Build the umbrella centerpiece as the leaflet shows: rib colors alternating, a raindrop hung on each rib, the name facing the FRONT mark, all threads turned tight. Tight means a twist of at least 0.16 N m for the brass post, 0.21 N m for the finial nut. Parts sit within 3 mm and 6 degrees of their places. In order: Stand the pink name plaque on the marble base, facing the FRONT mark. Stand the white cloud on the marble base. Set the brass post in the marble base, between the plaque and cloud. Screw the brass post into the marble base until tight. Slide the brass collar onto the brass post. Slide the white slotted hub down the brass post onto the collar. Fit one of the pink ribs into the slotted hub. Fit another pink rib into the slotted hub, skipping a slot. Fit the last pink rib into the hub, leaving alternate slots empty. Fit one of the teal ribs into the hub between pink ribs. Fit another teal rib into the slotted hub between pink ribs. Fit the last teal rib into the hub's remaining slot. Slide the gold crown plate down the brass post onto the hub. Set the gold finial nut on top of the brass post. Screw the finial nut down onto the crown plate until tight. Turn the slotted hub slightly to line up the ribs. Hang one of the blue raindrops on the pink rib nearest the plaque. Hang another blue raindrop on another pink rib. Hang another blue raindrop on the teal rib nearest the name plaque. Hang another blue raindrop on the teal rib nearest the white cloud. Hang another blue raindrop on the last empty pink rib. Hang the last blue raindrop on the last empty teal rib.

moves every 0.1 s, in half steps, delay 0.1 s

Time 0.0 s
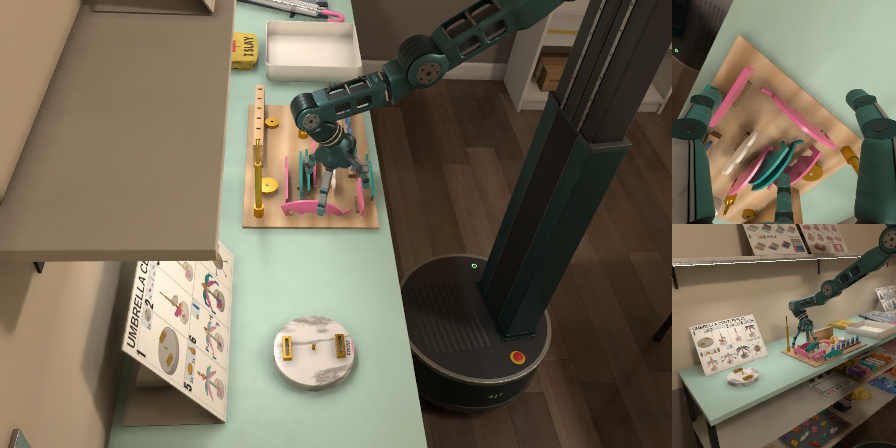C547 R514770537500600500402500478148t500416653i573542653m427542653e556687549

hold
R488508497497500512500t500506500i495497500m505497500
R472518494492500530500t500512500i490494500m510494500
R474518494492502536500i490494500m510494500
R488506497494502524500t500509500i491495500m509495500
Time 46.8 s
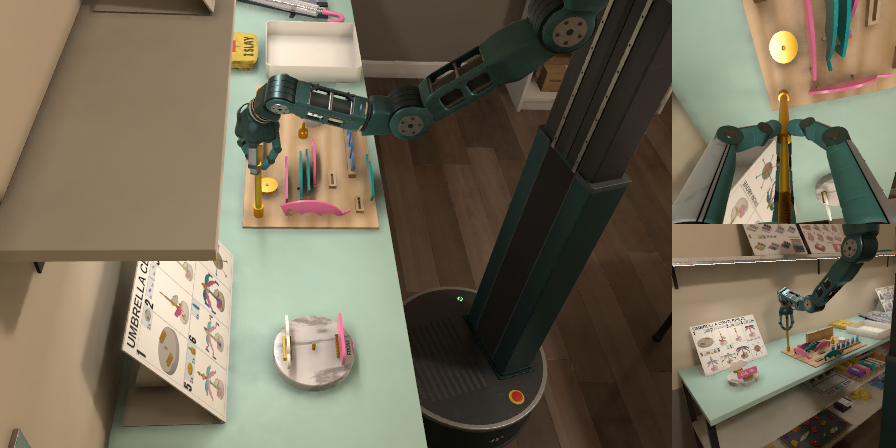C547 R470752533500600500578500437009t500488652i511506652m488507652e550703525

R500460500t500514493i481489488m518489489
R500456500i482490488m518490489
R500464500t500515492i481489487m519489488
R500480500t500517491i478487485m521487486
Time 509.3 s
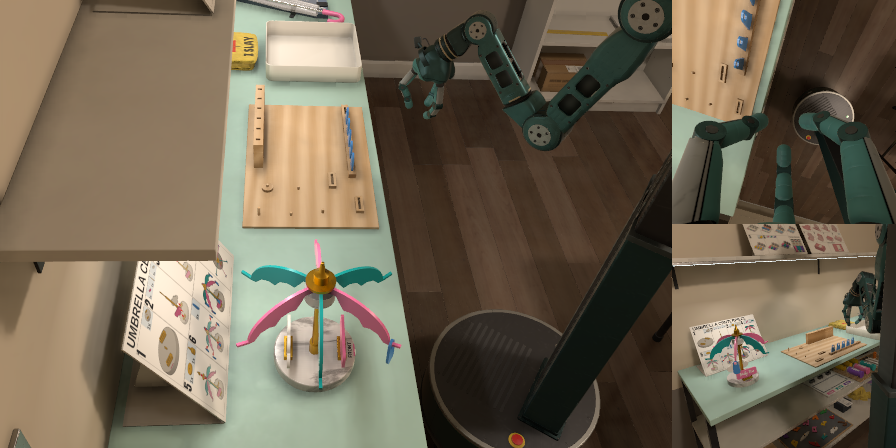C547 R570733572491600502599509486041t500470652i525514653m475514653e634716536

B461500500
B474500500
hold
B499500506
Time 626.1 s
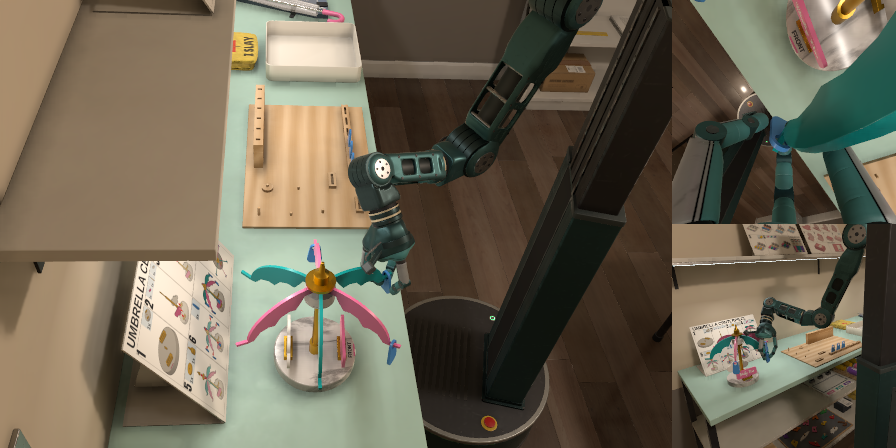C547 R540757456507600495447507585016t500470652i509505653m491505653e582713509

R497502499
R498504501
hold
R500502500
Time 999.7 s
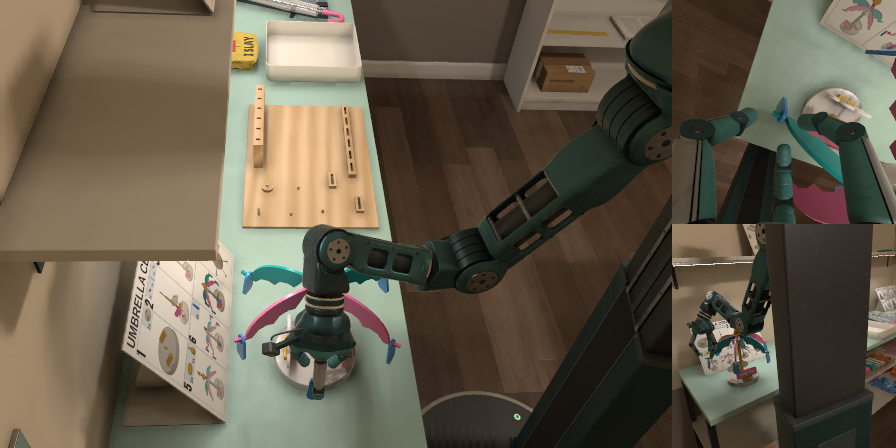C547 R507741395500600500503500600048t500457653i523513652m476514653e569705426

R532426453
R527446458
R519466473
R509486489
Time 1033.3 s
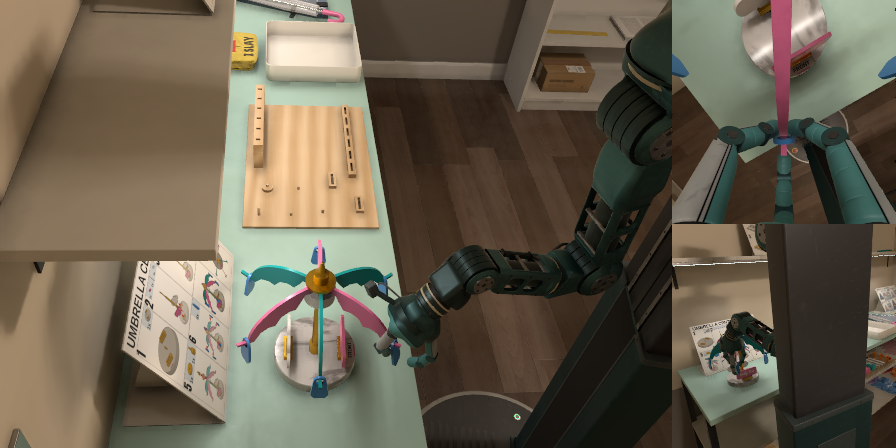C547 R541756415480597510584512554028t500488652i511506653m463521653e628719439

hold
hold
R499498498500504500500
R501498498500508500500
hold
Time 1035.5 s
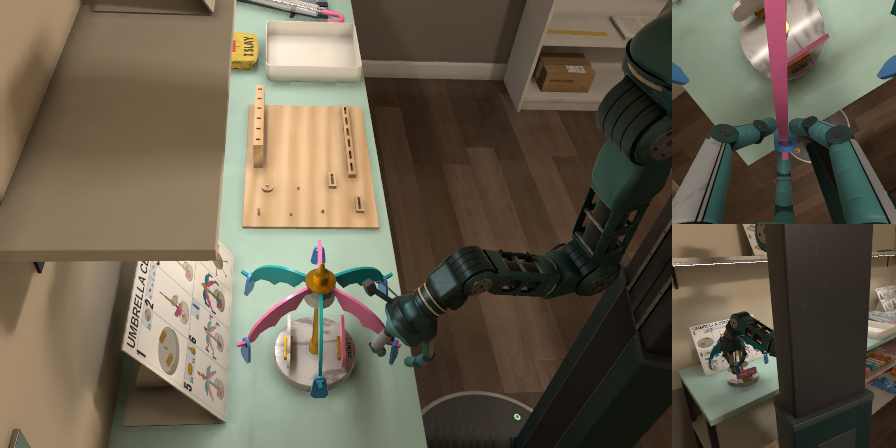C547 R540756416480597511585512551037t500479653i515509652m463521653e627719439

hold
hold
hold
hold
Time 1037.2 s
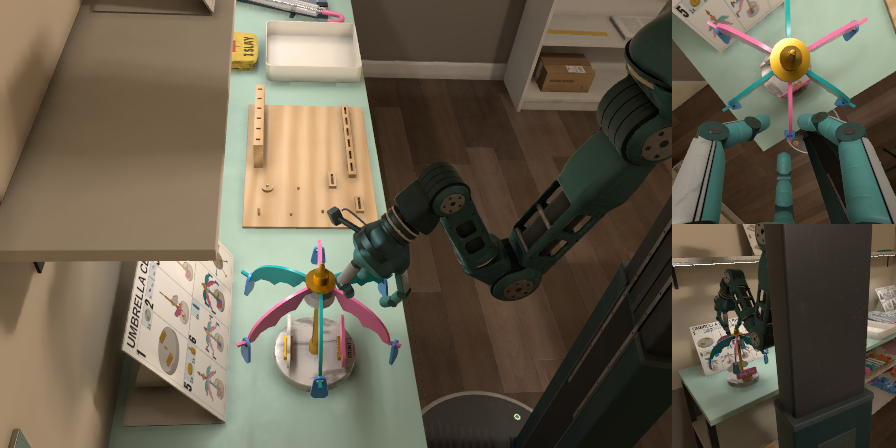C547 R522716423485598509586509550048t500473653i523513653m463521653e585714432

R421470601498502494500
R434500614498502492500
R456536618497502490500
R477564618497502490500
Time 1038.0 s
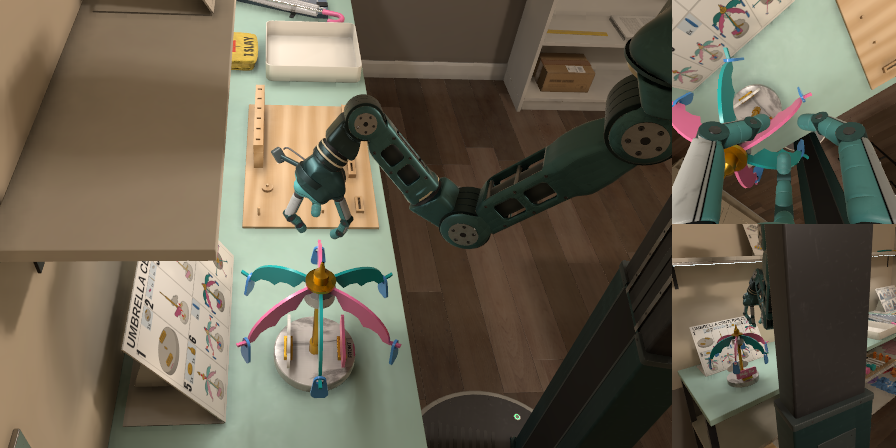C547 R503725464498600503588500547048t500473653i523513653m463521653e571705452

R518580526495498497500
R511552509496500499500
R504524501
hold
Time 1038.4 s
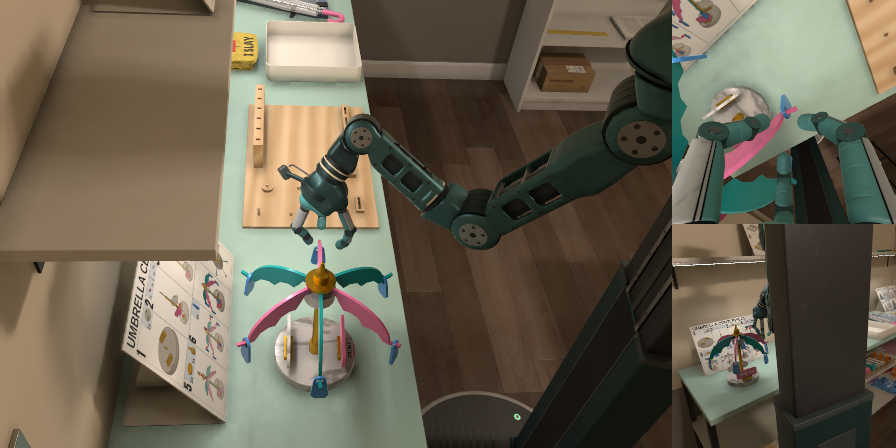C547 R507742471500600500588500548048t500473653i523513653m463521653e578708454

R500500500
hold
Ri510506500m508495500
Ri511506500m512493500
Ri511506500m512493500
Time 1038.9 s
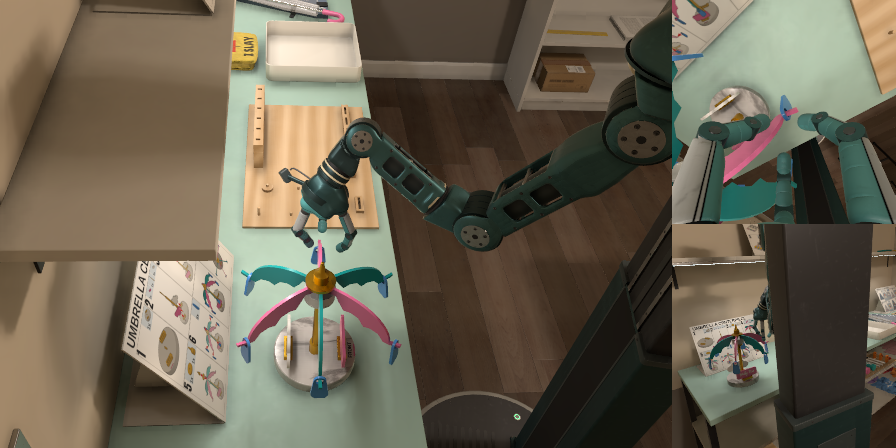C547 R507743471500600499588500548048t500473653i525514653m464521653e578709454

Ri507504500
hold
hold
hold
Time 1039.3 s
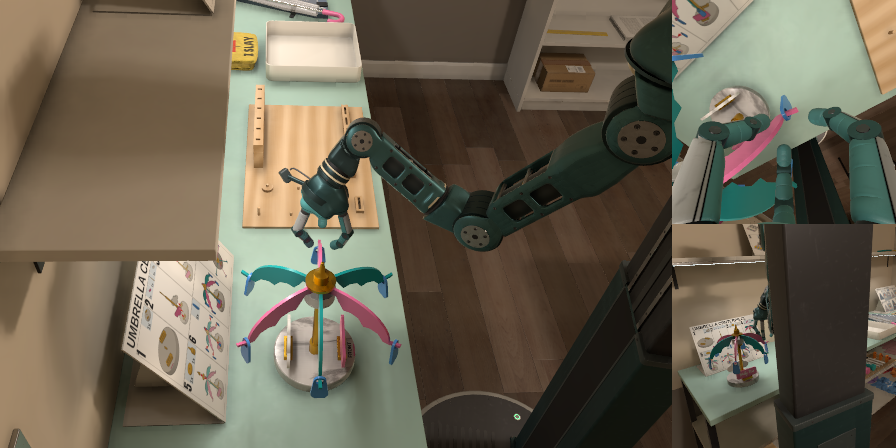C547 R507743471500600499588500548048t500473653i536521653m476514653e578709454

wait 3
R496506499501498502500
R493514498502498501500
R495518497502498499500
R499520498
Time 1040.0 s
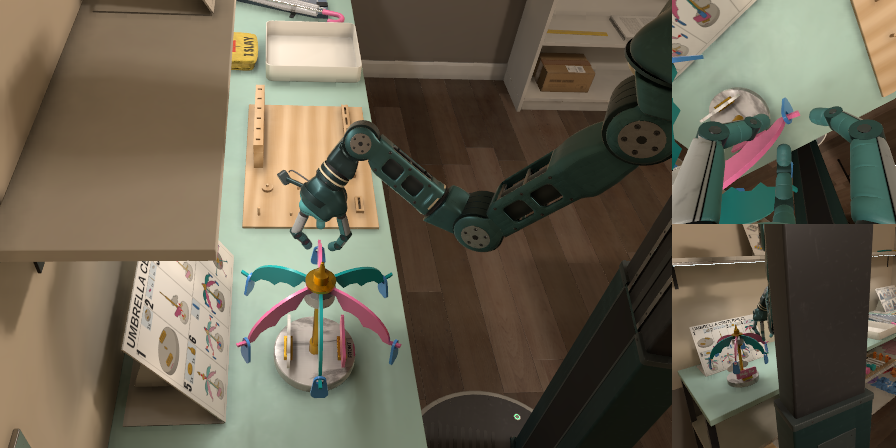C547 R506745471500600500587500549048t500473653i536521653m476514653e578709453

R499526498
R500534500
R500540500
R502538499
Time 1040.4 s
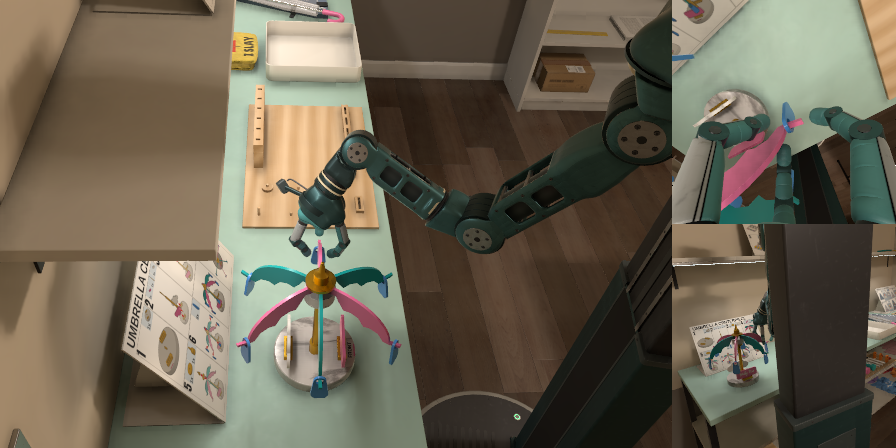C547 R506750471500600500587500549048t500473653i536521653m476514653e579709453

R502530499
R500522500
hold
R500504500
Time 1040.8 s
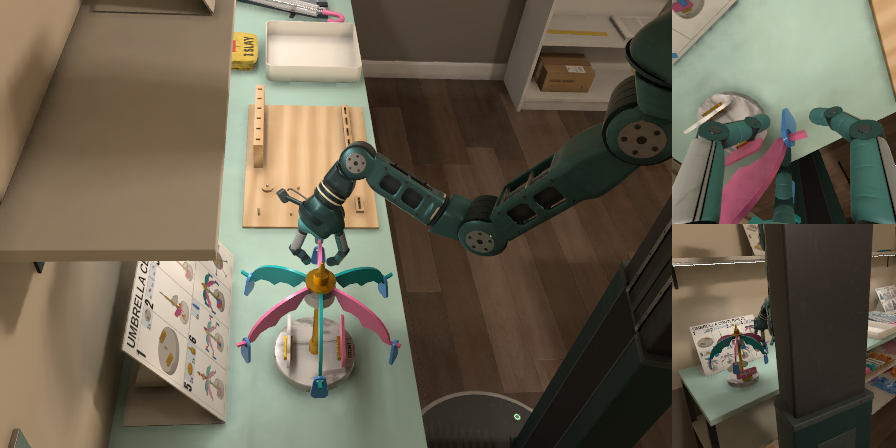C547 R506756471500600500587500549048t500473653i536521653m476514653e581710452

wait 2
Rt500513500m508495501
hold
Rt500513500m509495501
Rm509495499
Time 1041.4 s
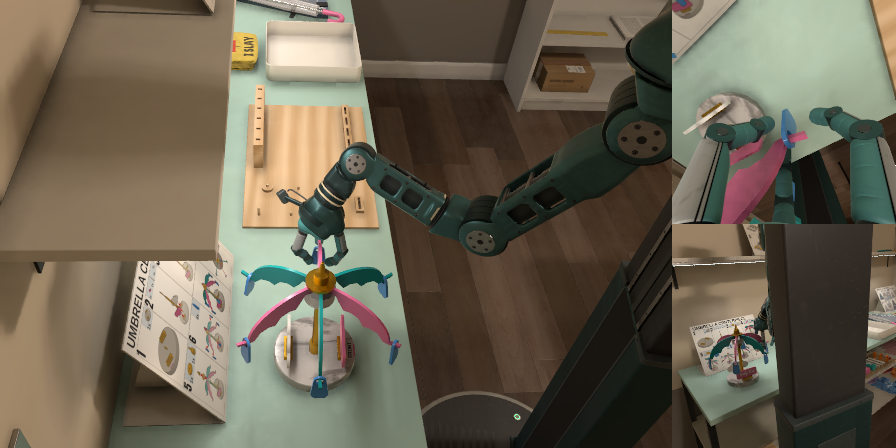C547 R506756471500600500587500549038t500482653i536521653m481511654e581710452

hold
hold
Rm502499499
hold
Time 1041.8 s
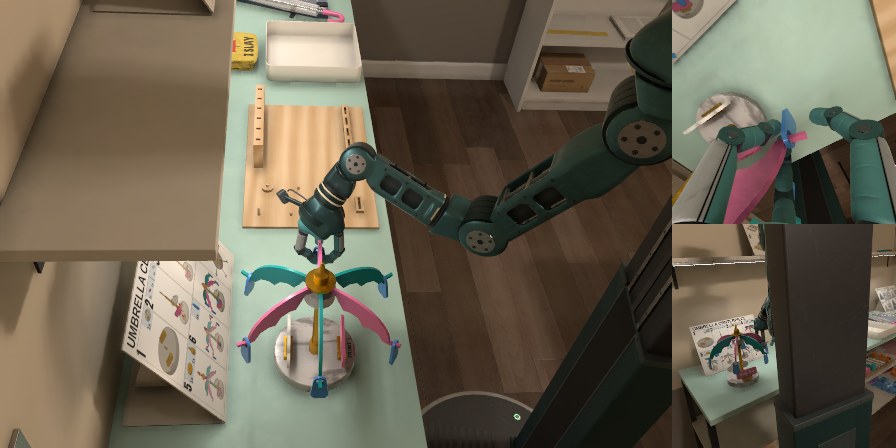C547 R506756471500600500587500549027t500488653i536521653m489506653e581710452

hold
R499500502
R499500504
R499500504
R499498504
hold
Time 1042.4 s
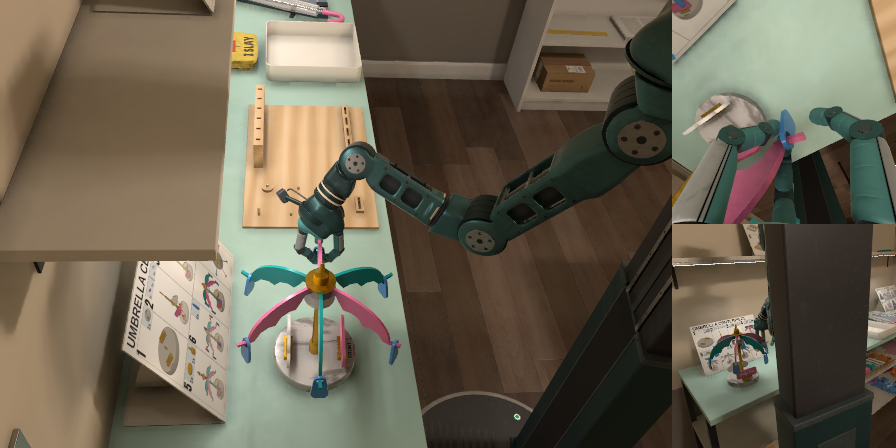C547 R506756471500600500587500549027t500488653i536521653m490506652e581710452

hold
hold
R501500502
R500500506
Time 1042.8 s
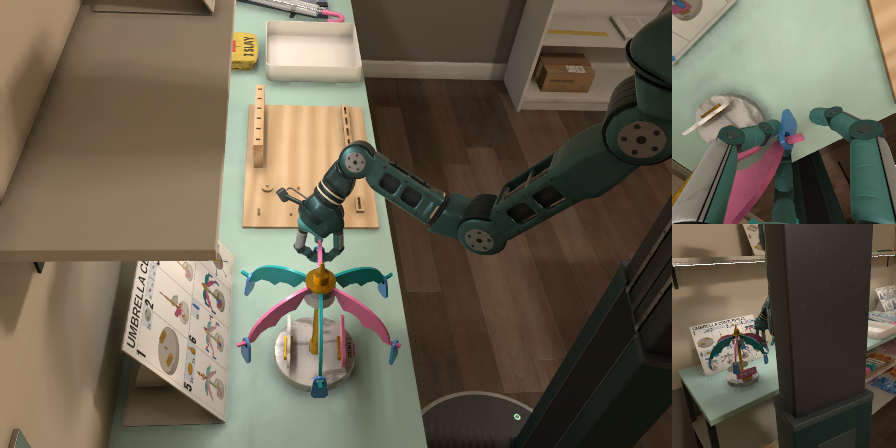C547 R506756472500600500587500549027t500488653i536521653m490506652e580710453

R500498506
R500496506
R500498506
R500498506
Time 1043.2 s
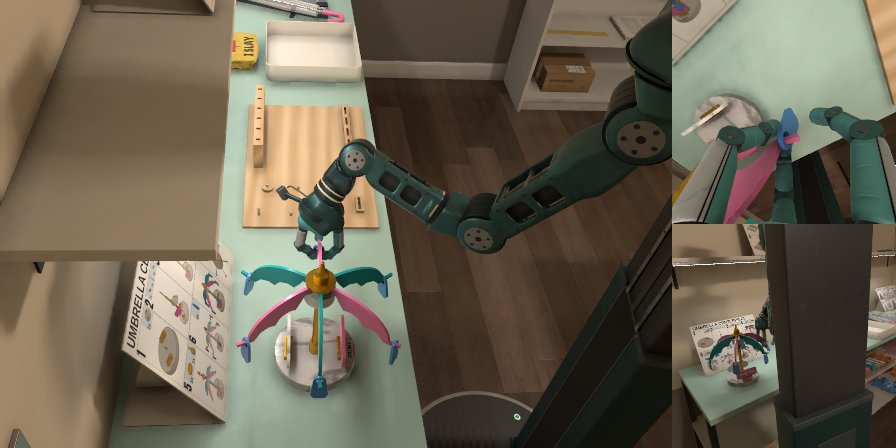C547 R506756473500600500587500549027t500488653i536521653m490506652e580710453

hold
hold
hold
hold
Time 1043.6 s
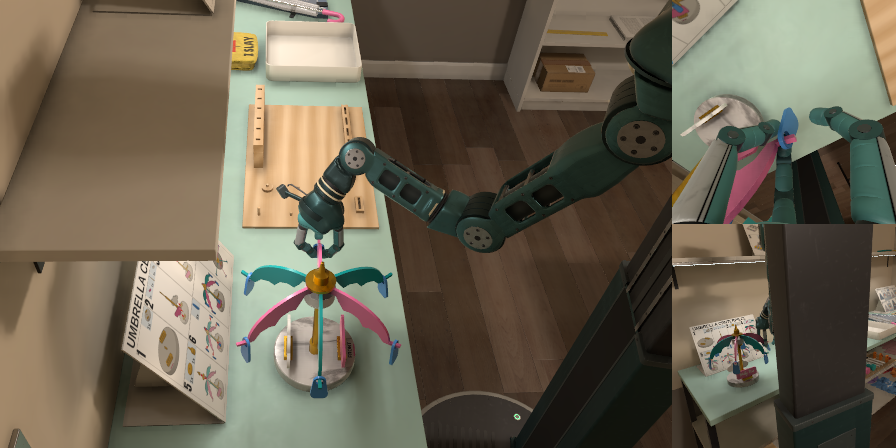C547 R506756474500600500587500549027t500488653i536521653m490506652e580709454

hold
hold
hold
R501500498
hold
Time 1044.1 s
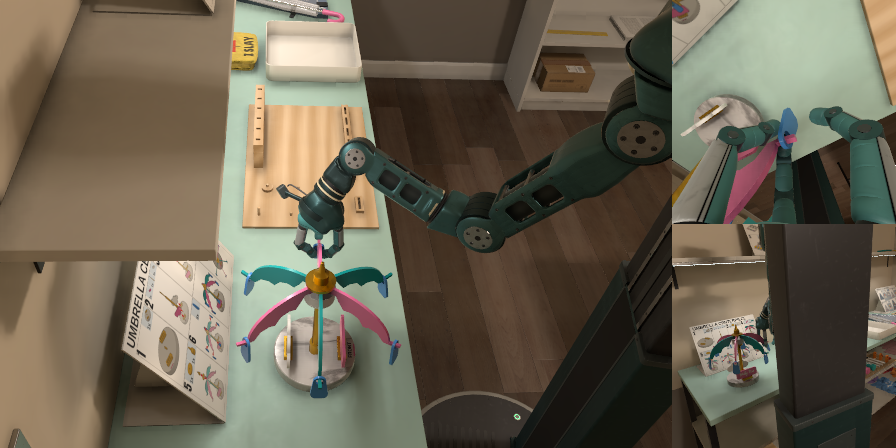C547 R506756474500600500587500549027t500488653i536521653m490506652e580709454

R501500496
hold
R499500496
R499500496
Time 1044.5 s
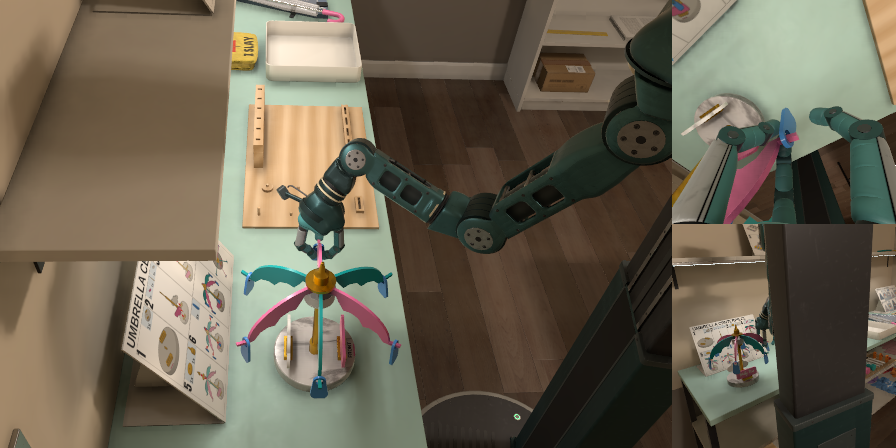C547 R506756473500600500587500549027t500488653i536521653m490506652e580710453

R501502496
hold
R499500498
hold
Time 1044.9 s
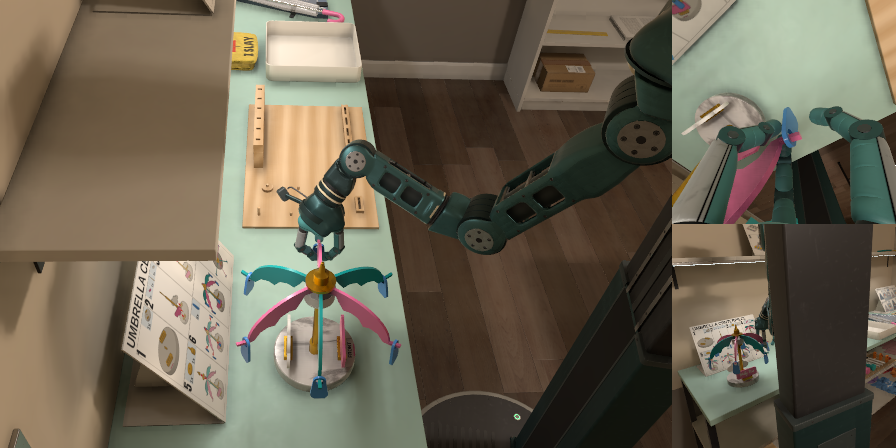C547 R506756472500600500587500549027t500488653i536521653m490506652e580710453

hold
Rt500489500m492505500
Rt500487499m492505499
Rt500487500m492505500
Rt500493500m491505501
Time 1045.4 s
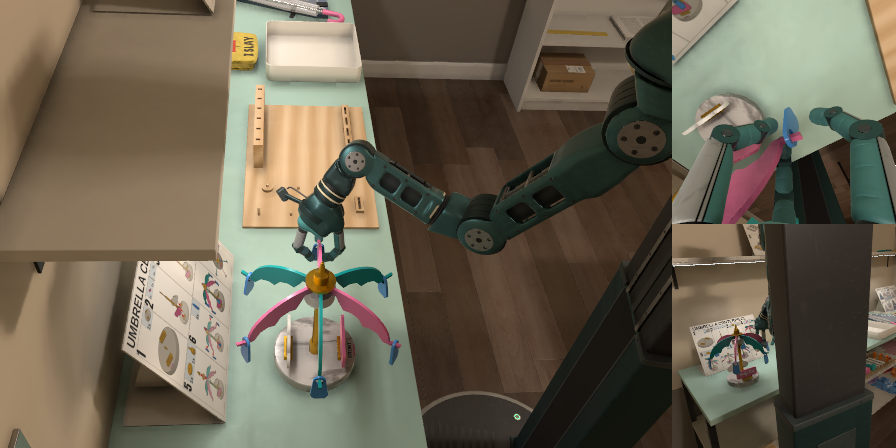C547 R506756472500600500587500549036t500480653i536521653m485509652e580710453

Rm493504501
hold
Rm498501500
hold
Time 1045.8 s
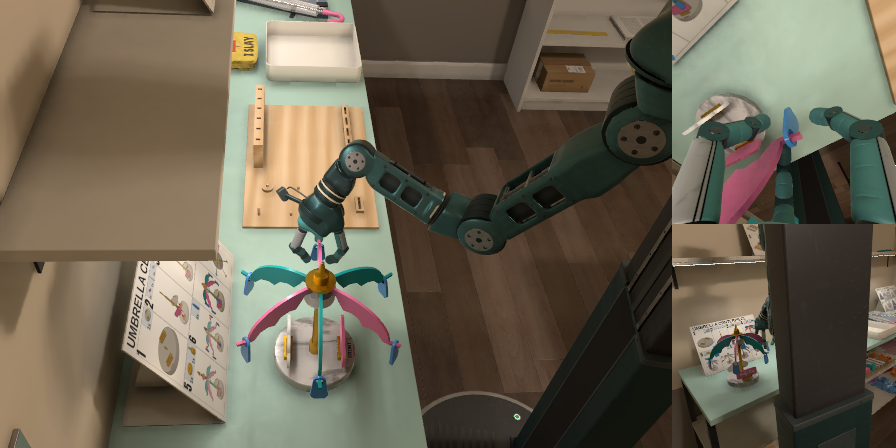C547 R506756472500600500587500549047t500473653i536521653m477514653e580710453

hold
R500486500
R500468500
R500444500
R502426499501500502500
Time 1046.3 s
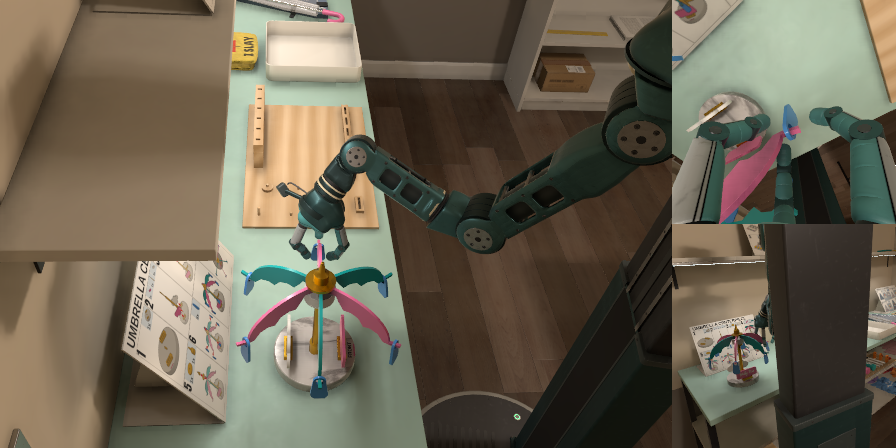C547 R506752472500600500587500549047t500473653i536521653m476514653e580709453

R501404498506500513500
R498388494511500524500
R490380482515500537500
R478382467515500544500
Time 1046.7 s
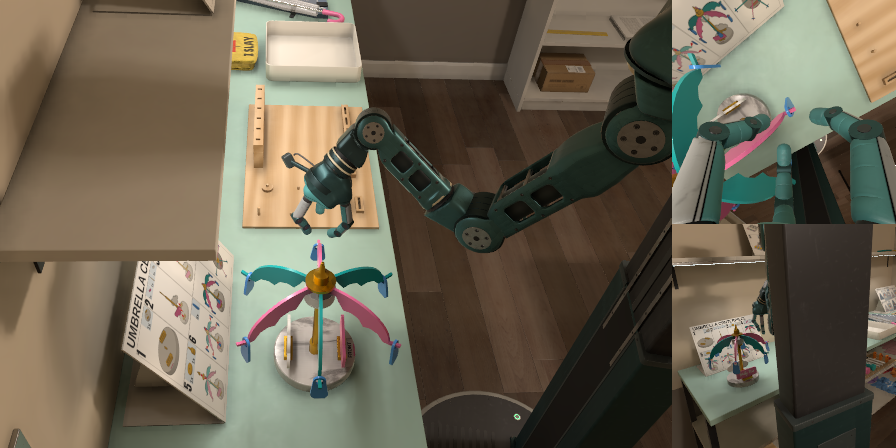C547 R505731472488599506587508549047t500473653i536521653m476514653e579709453

R460400443510498541500
R442422423503498532500
R430452406497496524500
R429478394492496515500
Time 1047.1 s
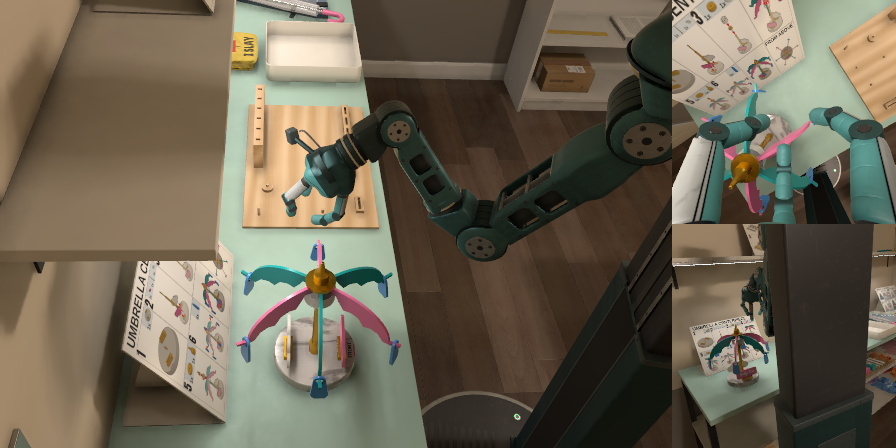C547 R496712459462592511582527551047t500473653i536521653m476514653e578710449

R433500388490494507500
R440512384488494502500
R449530384488494495500
R456548388490494488500
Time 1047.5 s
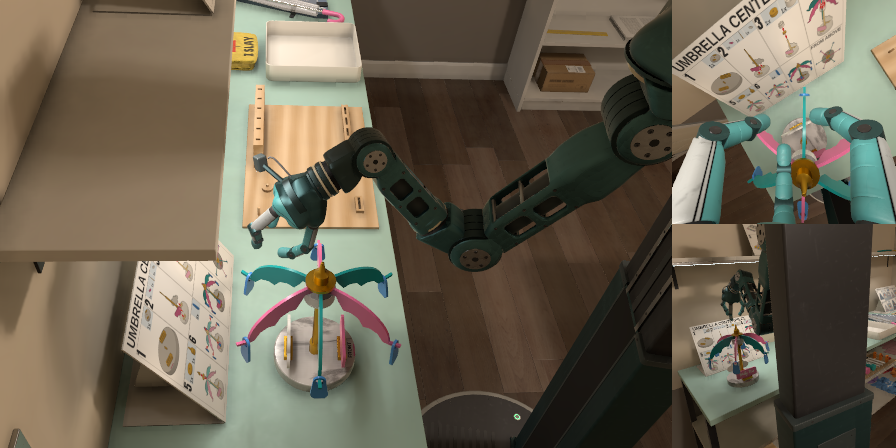C547 R483712436459591503579534552047t500473653i536521653m476514653e572707440

R463572403494496479500
R470592419495496470500
R479604444499498463500
R486602467502498458500
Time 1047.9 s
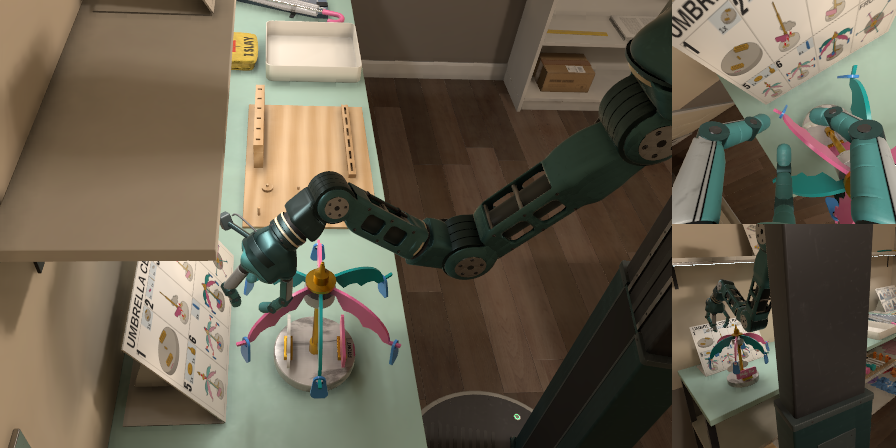C547 R476728417475597498582522553047t500473653i536521653m476514653e566703432

R494578485503498462500
R497550497502500470500
R501522502
R502506501500500494500
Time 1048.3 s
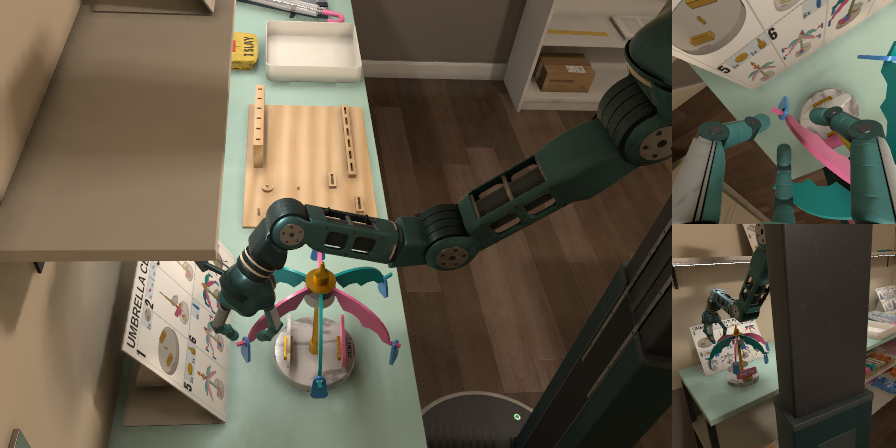C547 R475742414499600500584501554047t500473653i536521653m476514653e556694430

hold
R500498500500500500500
Rt500487500i491495500
Rt500485500i488493500
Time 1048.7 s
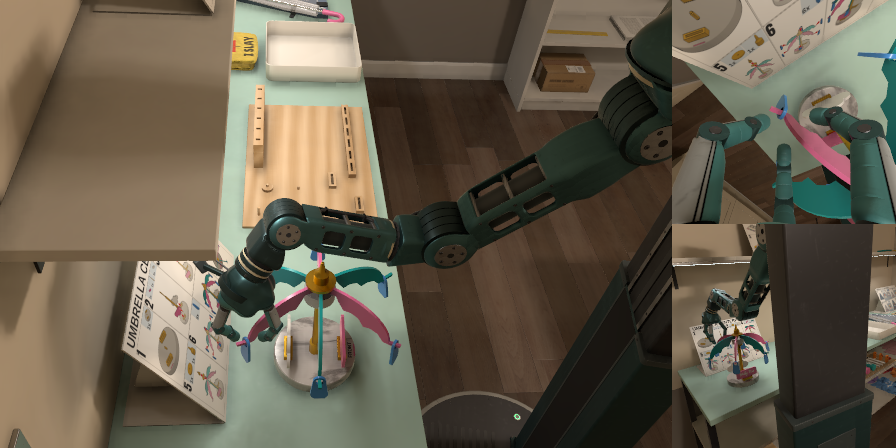C547 R475742414500600500584500554047t500473653i536521653m476514653e555693429

hold
Rt500494500
hold
hold
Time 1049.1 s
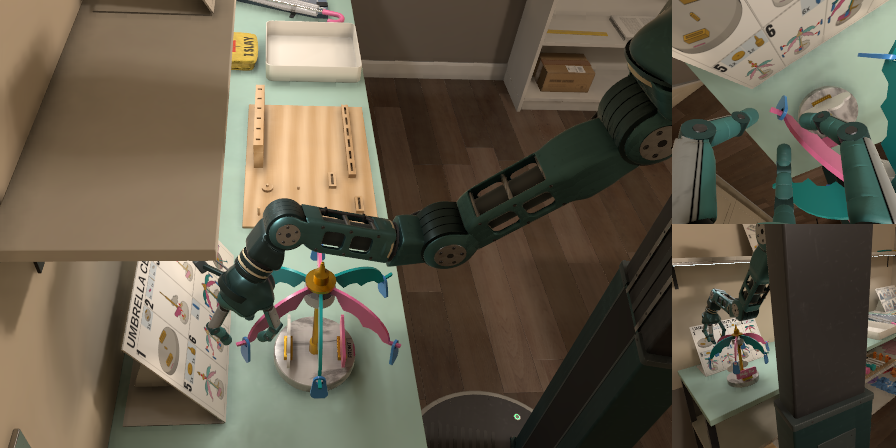C547 R475742414500600500584500554048t500458653i525514653m476514653e555693430

hold
hold
Ri499500500
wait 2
R501508504498502501500
R500518506
R500524506500502500500
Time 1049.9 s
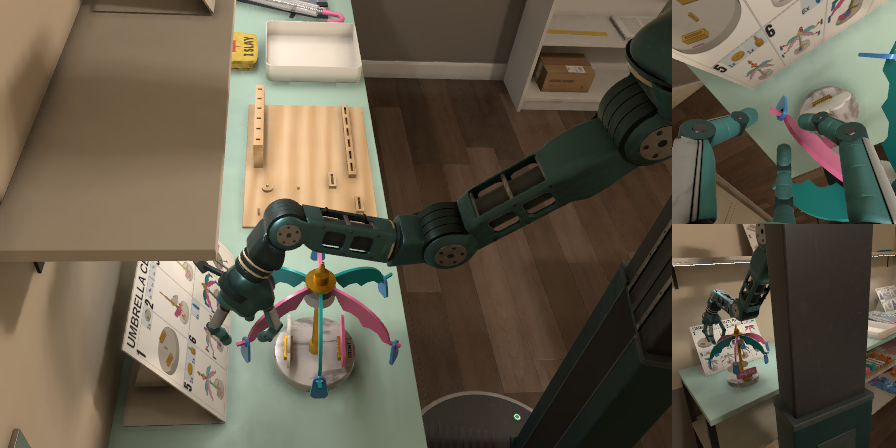C547 R475743414500600500585500553048t500458653i524514653m476514653e555694430

R499522502
R500528500
R499536498
R502540499
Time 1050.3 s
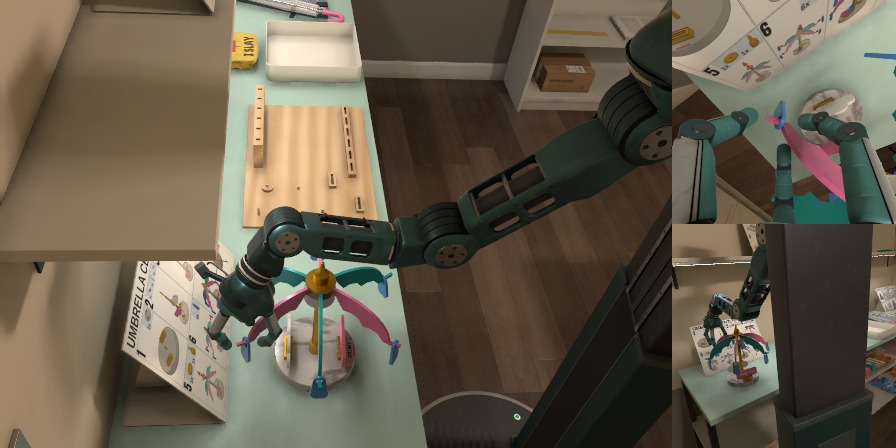C547 R475749415500600500585500552048t500458653i524514653m476514653e556694430

R500538500
R500530500
R500520500
R500510500
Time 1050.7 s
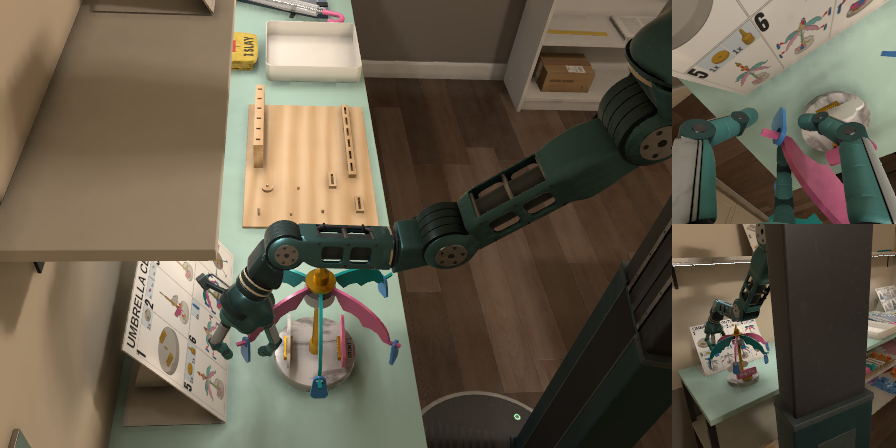C547 R475756415500600500585500552048t500458653i524514653m476514653e556694430

hold
hold
R500500500
Ri492495500m508495500
Ri492495501m508495501
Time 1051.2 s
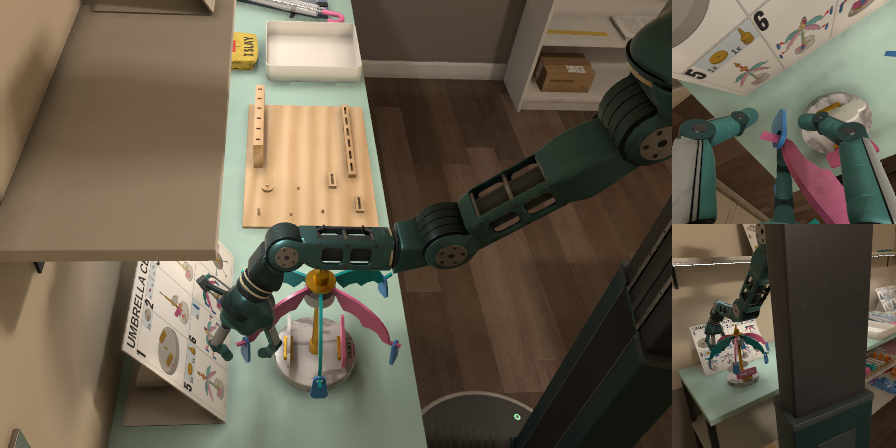C547 R475757415500600500585500552048t500458653i524514653m476514653e556694430

Ri492495501m508495501
Ri491495499m508495499
hold
hold
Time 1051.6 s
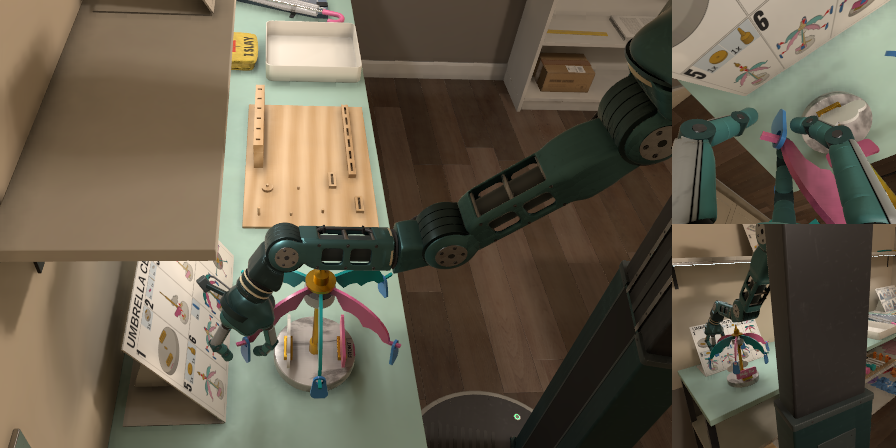C547 R475757415500600500585500552032t500458653i514508653m486508653e556694430

hold
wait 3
R498500499
R496500499
R495498497
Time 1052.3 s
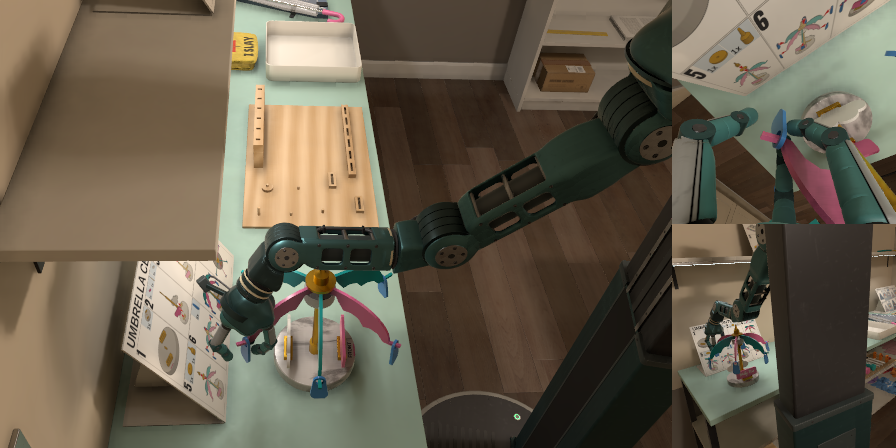C547 R475757415500600500585500552028t500458653i510506652m489506652e556694430

R495498497
hold
hold
hold
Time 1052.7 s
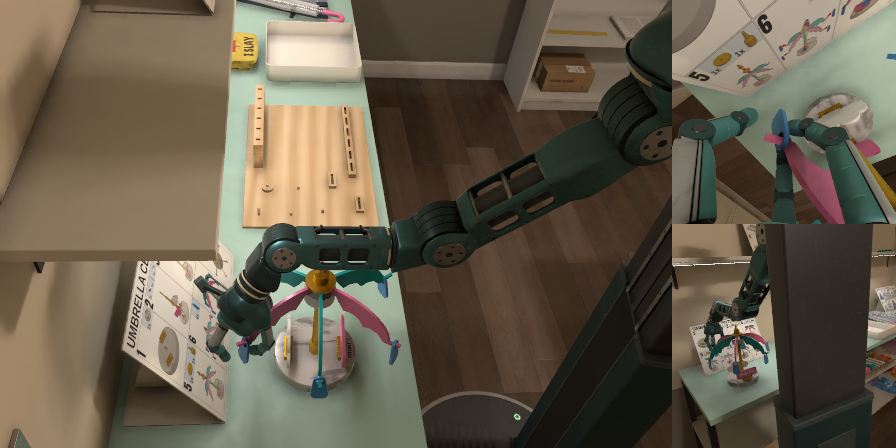C547 R474757414500600500585500552028t500458653i510506652m489506652e555693430

hold
hold
hold
R502500501
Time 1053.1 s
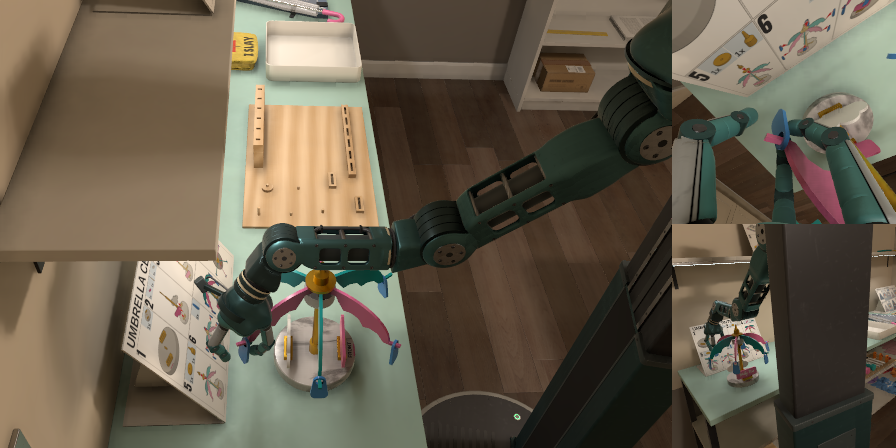C547 R474757414500600500585500552028t500458653i510506652m489506652e555693430

hold
hold
hold
R496498499
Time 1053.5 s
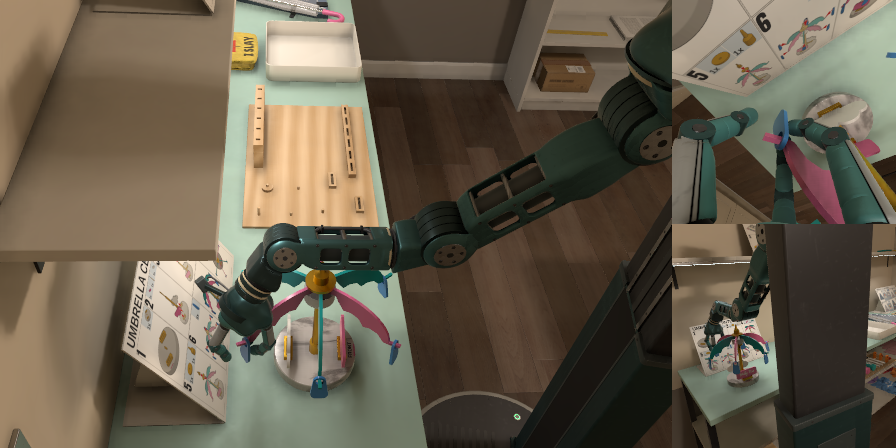C547 R474757415500600500585500552028t500458653i510506652m489506652e555693430

R493498496
R492498494
R494498495
R494496495
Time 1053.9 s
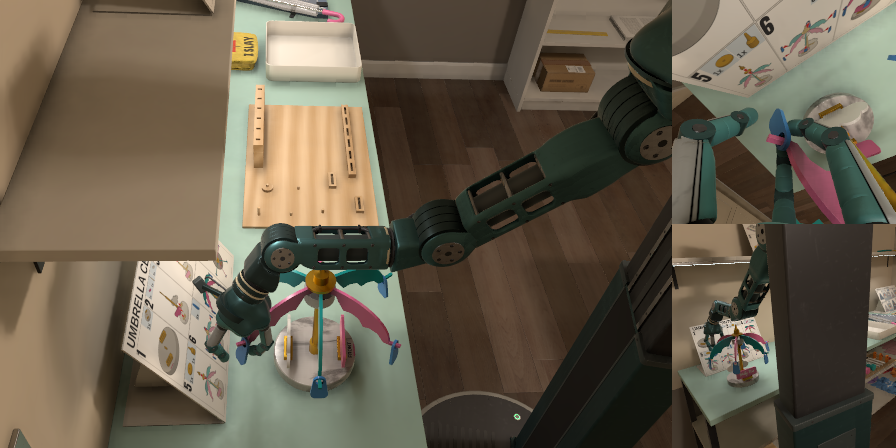C547 R473756414500600500585500552028t500458653i510506652m489506652e554692429

R494496495
R495498497
hold
hold
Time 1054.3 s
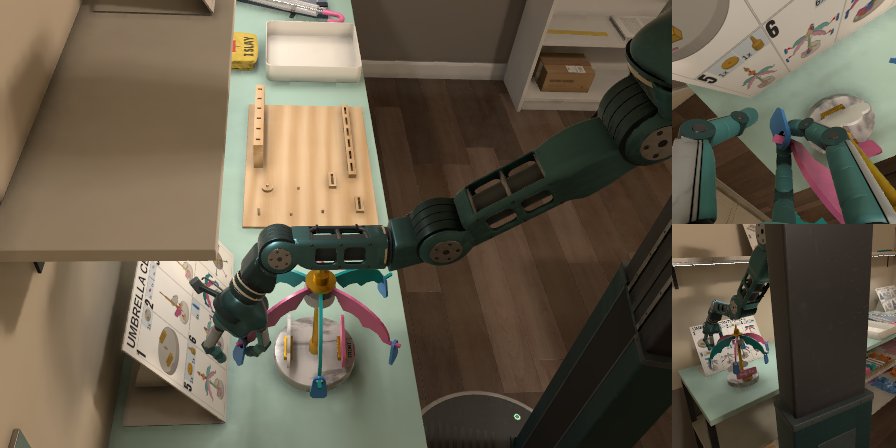C547 R472756413500600500585500552028t500458653i510506652m489506652e553691429

hold
R502500501
hold
R503500503
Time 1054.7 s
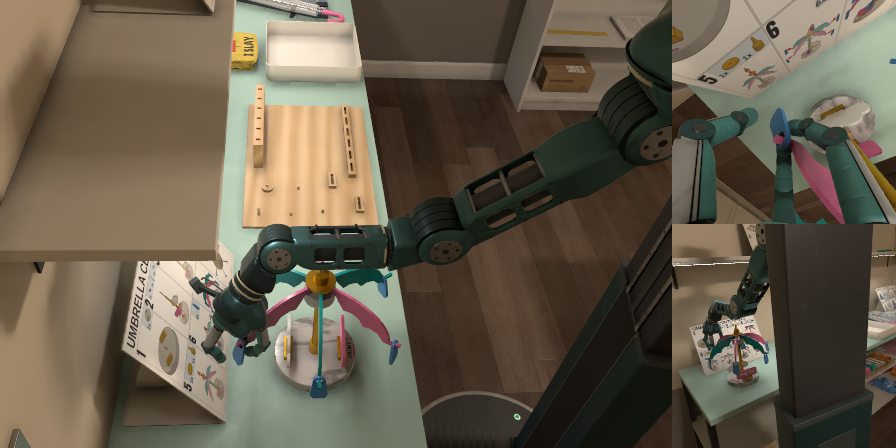C547 R472756413500600500585500553028t500458653i510506652m489506652e553691429

R503500503
hold
R502500501
R502500501
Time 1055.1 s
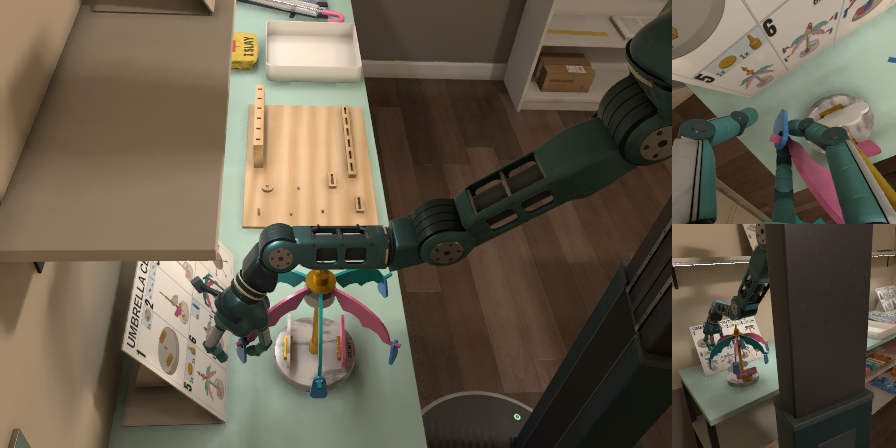C547 R473756414500600500585500553028t500458653i510506652m489506652e553691429

R505502503
hold
R502500501
hold
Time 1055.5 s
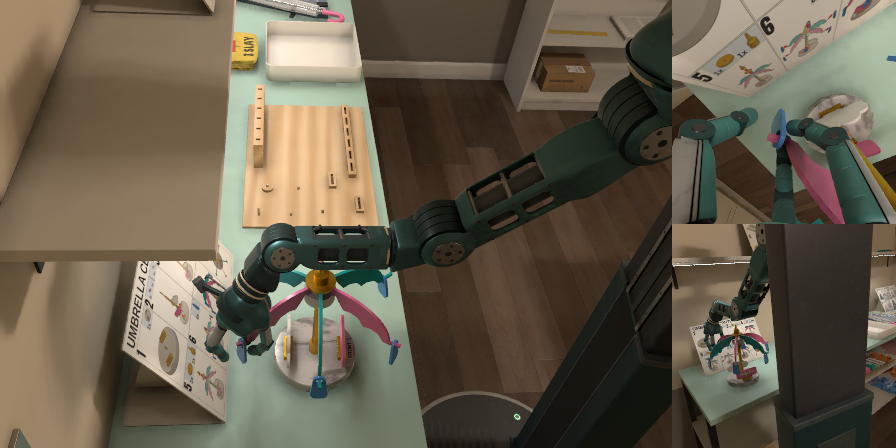C547 R474756414500600500585500552028t500458653i510506652m489506652e554692430

hold
Ri509505500m491505500
Ri508505499m492505499
Ri508505500m491505500
